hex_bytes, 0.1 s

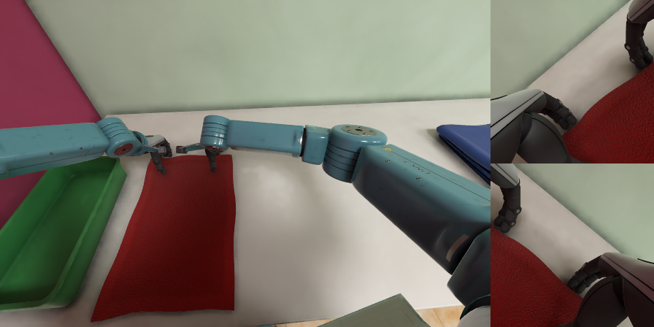R -105 477 445, -9 100 -2, -7 1 100, 63, tips 15 9 125, 21 86 126, 4 87 125. L -264 477 435, 9 100 -1, 7 -1 -100, 61, tips 15 -10 124, 21 -85 126, 4 -88 125. Base. Head -16 48. Camera 1293, 0 74 67, 100 0 0

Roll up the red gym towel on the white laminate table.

7F97F27F5800800800BE680F8417E87FD7CD7F38017D37FD80680E803800800800D5B80F75C7C18068807E780184E7F1800800800800800
